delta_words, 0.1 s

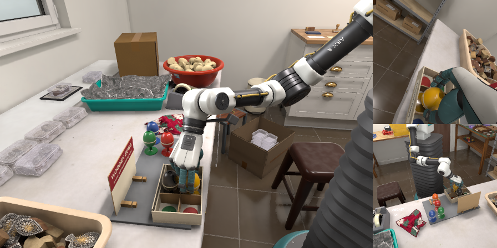R 8 467 459, 1 100 0, -34 1 -94, 48, tips 15 15 124, 24 77 126, 6 78 126, -10 43 56, -22 42 51. Base. Camera 546, -1 52 85, 100 2 0

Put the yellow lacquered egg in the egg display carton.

R left 2 up 25 away 4 tipaway 0 open 12t500494500i500507500m500506500r500498504l501498505 B500500500
